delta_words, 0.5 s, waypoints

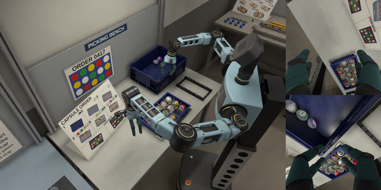R 172 966 1161, -16 98 -14, 99 16 -4, 43, tips 19 -30 131, 19 29 131, -19 29 131, -19 -29 131. L -56 910 662, 0 100 0, -40 0 92, 112, tips 18 66 131, 19 -66 131, -19 -66 131, -19 66 131. Base. Camera 1160, 0 72 69, 100 0 0

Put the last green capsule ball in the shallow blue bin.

R left 145 down 98 away 100 tipnear 8 cw 37 tipleft 5 open 1t500499500i500501500m500500500r500499500 L right 0 tipaway 0t500500500i500500500m500500500r500500500 B500500500
